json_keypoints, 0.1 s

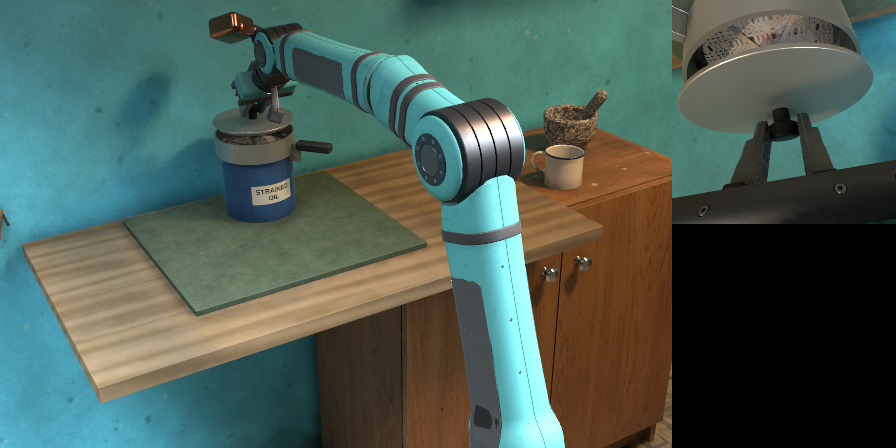R 883 311 231, 68 25 -69, -35 94 0, 27. Base. Camera -861 366 827, 89 -11 -44, -14 -99 -4
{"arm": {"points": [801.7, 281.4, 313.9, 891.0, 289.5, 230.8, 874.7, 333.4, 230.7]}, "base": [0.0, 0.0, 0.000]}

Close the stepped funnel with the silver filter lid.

{"arm": {"points": [801.1, 281.6, 307.2, 885.8, 302.3, 224.1, 878.8, 321.0, 224.0]}, "base": [0.1, 0.0, 0.000]}
